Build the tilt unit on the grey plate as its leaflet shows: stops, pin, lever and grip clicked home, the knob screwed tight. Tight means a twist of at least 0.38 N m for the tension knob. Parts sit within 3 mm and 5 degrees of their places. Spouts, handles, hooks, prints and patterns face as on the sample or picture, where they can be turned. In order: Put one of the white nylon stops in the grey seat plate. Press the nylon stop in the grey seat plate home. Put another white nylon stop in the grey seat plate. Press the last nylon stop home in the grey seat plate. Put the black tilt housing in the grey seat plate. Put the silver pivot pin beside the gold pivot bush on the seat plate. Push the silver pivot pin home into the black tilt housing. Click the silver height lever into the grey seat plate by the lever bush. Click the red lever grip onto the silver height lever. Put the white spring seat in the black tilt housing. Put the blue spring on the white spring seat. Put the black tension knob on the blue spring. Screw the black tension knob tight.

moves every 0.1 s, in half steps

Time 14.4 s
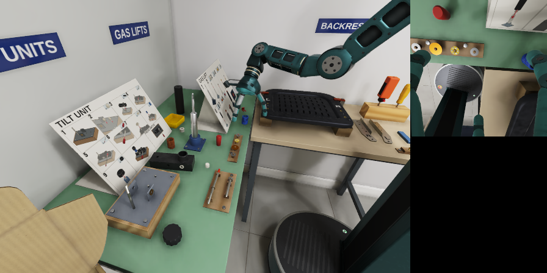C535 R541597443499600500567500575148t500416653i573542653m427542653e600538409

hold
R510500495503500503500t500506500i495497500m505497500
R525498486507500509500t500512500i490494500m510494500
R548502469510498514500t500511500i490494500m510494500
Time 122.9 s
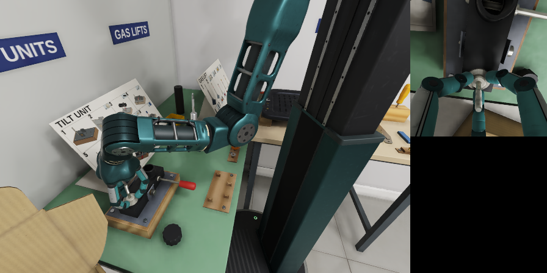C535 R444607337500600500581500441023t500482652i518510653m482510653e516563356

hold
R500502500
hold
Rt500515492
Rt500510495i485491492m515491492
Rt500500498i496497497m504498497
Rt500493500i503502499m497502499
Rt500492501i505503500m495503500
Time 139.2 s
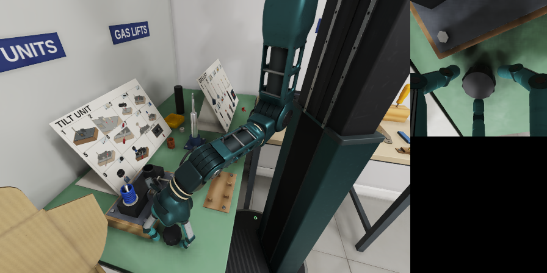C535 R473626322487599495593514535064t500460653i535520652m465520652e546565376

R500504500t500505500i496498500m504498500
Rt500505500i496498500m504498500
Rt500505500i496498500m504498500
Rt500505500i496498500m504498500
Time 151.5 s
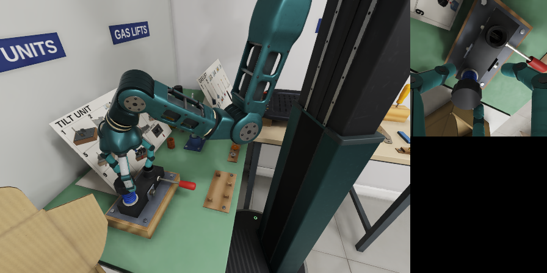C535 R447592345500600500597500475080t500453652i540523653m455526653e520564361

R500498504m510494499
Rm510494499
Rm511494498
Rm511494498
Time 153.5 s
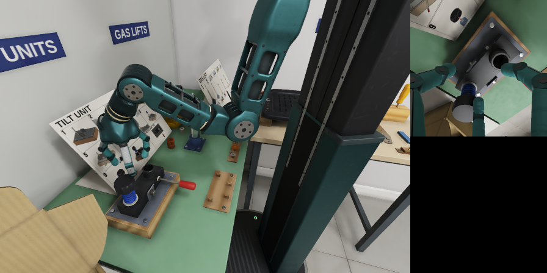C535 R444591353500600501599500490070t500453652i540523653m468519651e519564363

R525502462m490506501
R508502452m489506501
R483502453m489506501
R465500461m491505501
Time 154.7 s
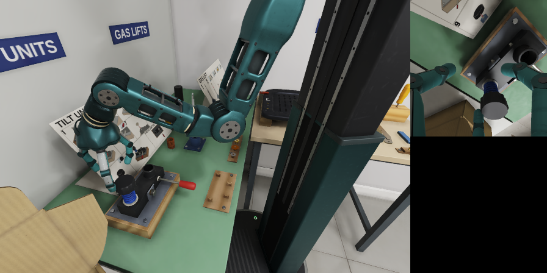C535 R432591348498600499599502486091t500453652i540523653m441534652e510561361

R557502552m530483498
R577502546m534480497
R515490512499500502500t500495500i505503500m531482497 B500500500
Rm523486495
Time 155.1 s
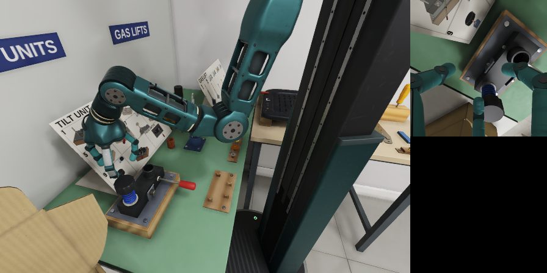C535 R434591351497600499597503478071t500453652i541524653m469518651e513562362

R500488496499488504500m497502501
Rm486508503
Rm484509503
Rm488507501
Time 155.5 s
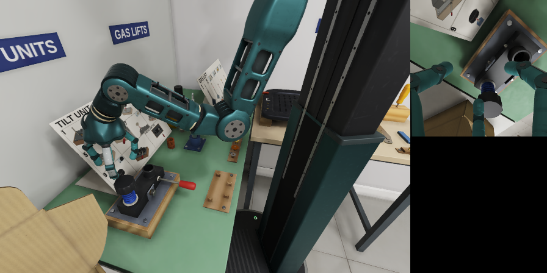C535 R433590350495600498598505483081t500449652i545526653m463521652e512562362

R502500501501498498500t500503500i497498500m496502501
R514492492502496494500t500505500i496498500
R520488475506494489500i496498500
R526492454505492491500t500506499i493496499m504497499
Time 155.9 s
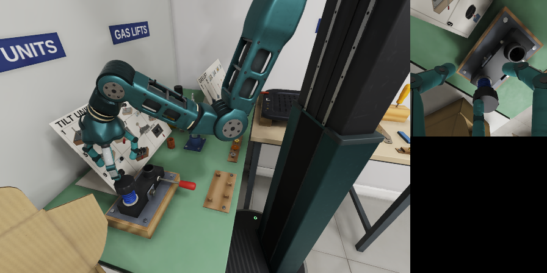C535 R436588347500600500599500486076t500453652i541524653m462522652e510561360

R528496444501490496500t500501500i498499500m498501500
R527504450501490498500
R525508462500492500500
R517514477500494500500
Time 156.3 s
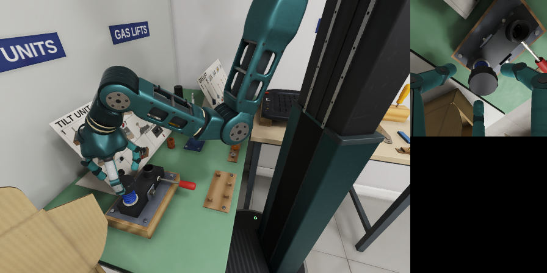C535 R442589337500600501600500493075t500454652i539523653m461523652e513562358

R509520486498496499500t500503500i497498500m503498500
R503522493t500505500i496497500m504498500
R499520497500498500500t500505500m504498500
R498514499t500505500i495497500m504498500
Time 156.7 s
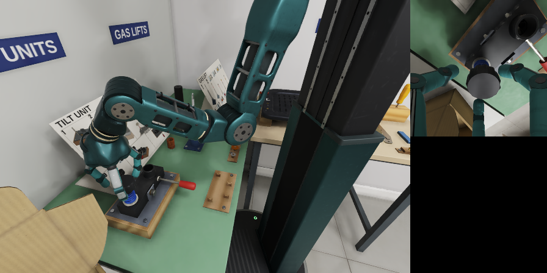C535 R442594336501600501600499494066t500459652i536521653m464521652e515563358

R500508500t500505500i495497500m504498500
R502504501t500505500m504498500
Rt500505500i495497500m504498500
Rt500505500i495497500m504498500
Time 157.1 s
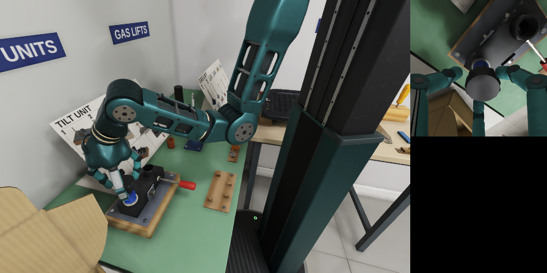C535 R443594336501600501600499494055t500465652i531518653m468518652e516563358

Rt500505500i499500500m504498500
Rt500505500m504498500
Rt500505500m504498500
Rt500505500m504498500
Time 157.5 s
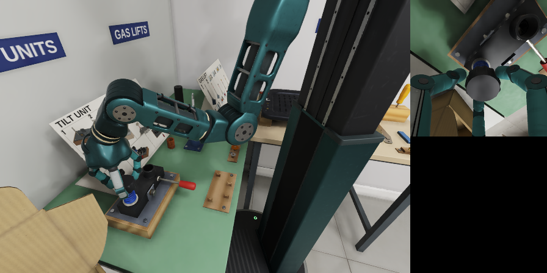C535 R443594336501600501600499494049t500470652i532518653m472516652e516563358

Rt500505500m504498500
Rt500505500m504498500
Rt500505500m499500500
R498500499t500507497i489494496m509495496
R495502496t500518491i473485488m525486487
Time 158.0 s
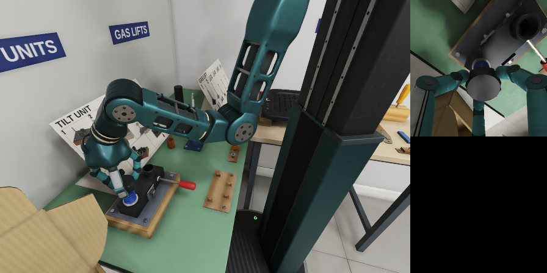C535 R443594336501600501600499494044t500476653i532518653m474515652e516563358

Rt500528483i461477477m537479475
Rt500529482i459476474m538478473
R497500497t500528483m537479474
hold
Rt500527484
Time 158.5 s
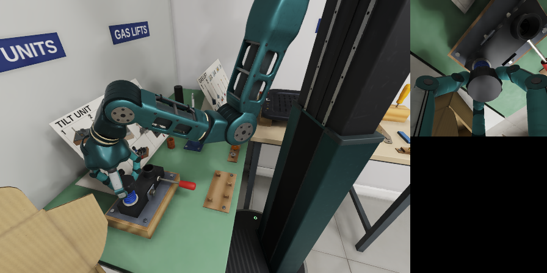C535 R442595336501600501600499494039t500478651i531518652m477513651e515563358

R497500497499506502500
R497498497499512502500
R497498497499518502500
R497500497499522502500m537480474
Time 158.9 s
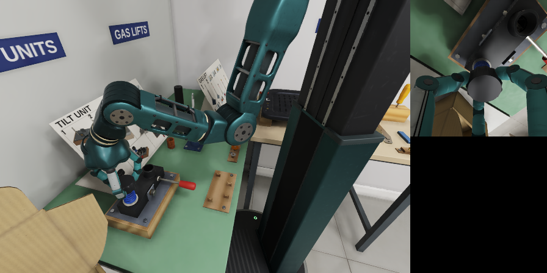C535 R442595336501600501599499485039t500478651i531518652m477513651e515563358

R497500497499526502500i458477474m537480474
R497498497499530502500i458477474m537480475
R498498495499530502500i459477475m537481475
R498500495500530500500i459477475m537481475
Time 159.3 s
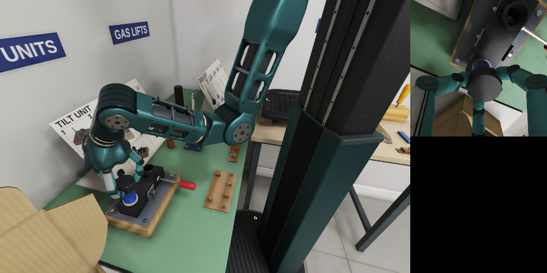C535 R442595336501600501594500467039t500478651i531518652m477513651e514562356

R498498495499528502500i459477475m537481475
R498498493499520502500i459477475m537481475
R498498493499514502500i458477474m537481475
R498498493497514501500i459477475m537481475
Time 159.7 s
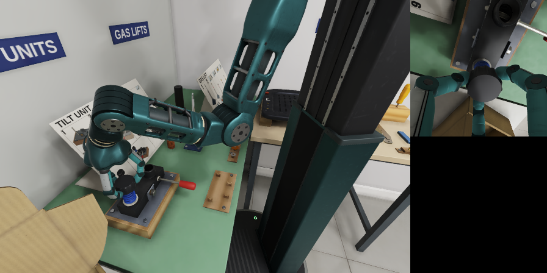C535 R442595337501600501590500456039t500478651i531518652m477513651e513562355

R498498493497514501500i459477475m537482475
R498498493499514502500i459477475m537482475
R498498493499514502500i458477475m537482475
R498498493499516502500i458477475m537482475
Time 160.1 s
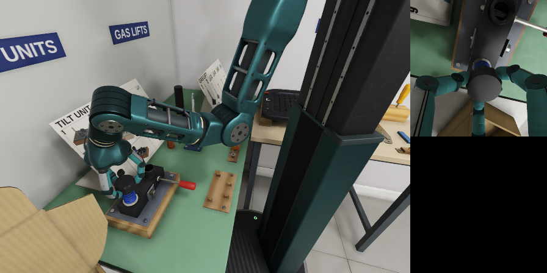C535 R442595337501600501587499450039t500478651i531518652m477513651e512561355

R499498491499516502500i459477475m537482475
R499498491499516502500i459477475m537482475
R499498491499516502500i459477475m537482475
R499498491499516502500i458477474m537482475
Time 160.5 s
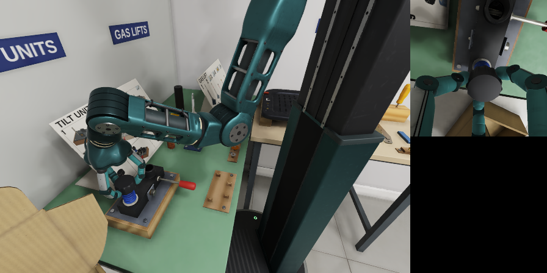C535 R442595337501600501583500444039t500478651i531518652m477513651e511561354

R499498491499516502500i458477474m537483475
R499498491499516502500i459477475m537483475
R497498490497518501500i459477475m538483475
R497498490497518501500i459477475m538483475
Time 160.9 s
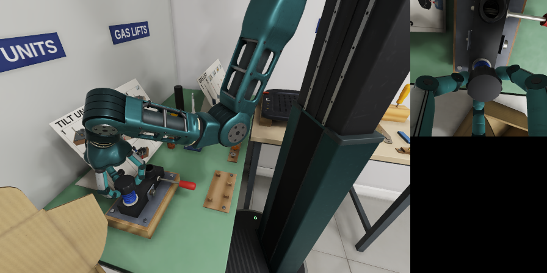C535 R442595337501600501578499437039t500478651i531518652m477513651e510561353

R498498489499516502500i459477475m537483475
R498498489499516502500i459477475m538483475
R498498489499518502500i459477475m537483475
R500500496500500500500i459477475m537483475
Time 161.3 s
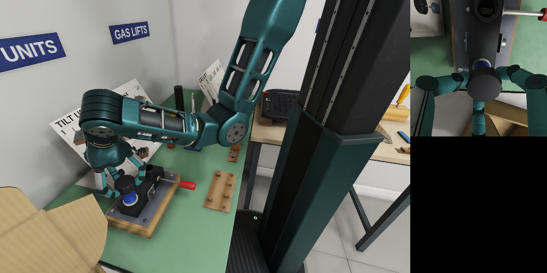C535 R442595337501600501574500432039t500478651i531518652m477513651e509560353

Ri459477475m537484475
R500500496i458477474m538483476
Ri458477474m538484476
Rt501527485i458477474m538484476
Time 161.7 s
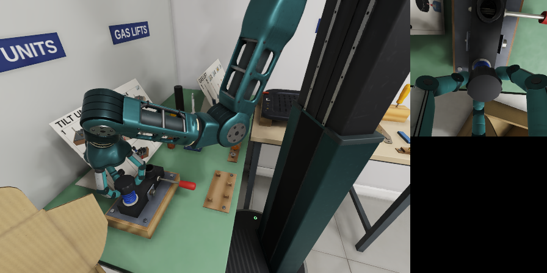C535 R442595337502600501576499435039t500478651i531518652m477513651e510560353

Ri458477474m538484475
R500500496500508500500t501527485i458477474m538484476
R500500496500512500500t501527485i458477474m538484476
R500500496499516502500t501527485i458477475m538484476
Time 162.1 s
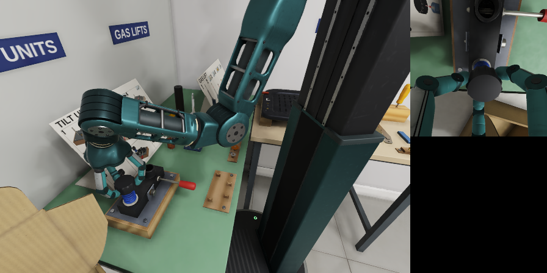C535 R442595337502600501573499432039t500478651i531518652m477513651e509560353

R500500496499518502500t501527485i459477475m538484476
R500500496500518500500t501527485i459477475m538484476
R500500496500514500500t501527485i458477474m538484476
R501500498500498500500t501527485i458477474m538484476
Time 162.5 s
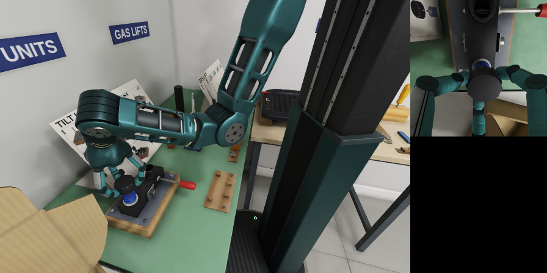C535 R442595337502600501570499428039t500478651i531518652m477513651e508560352

Rt501527485i459477475m538484476
Rt501527485i458477474m538484476
Rt501527485i458477473m538484476
Rt501527485i458477473m538484476
Rt500518491i470484486m526488487
Rt500504498i492496498m507497498
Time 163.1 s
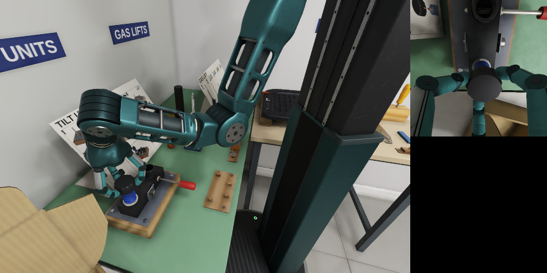C535 R442595337502600501572499430040t500478651i531518652m477513651e509560353

Rt500499500i501500500m499500500
Rt500499500
Rt500499500i501501500m499501500
Rt500498500i501501500m499501500
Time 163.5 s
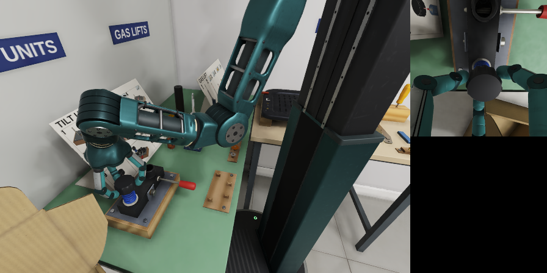C535 R442595337502600501571499429045t500475651i533519652m475514652e509560353

Rt500490500i505503500m494504500
R500500500t500480500i511507500m489507500
Rt500481501i511507500m487507501
Rt500489501i506504500
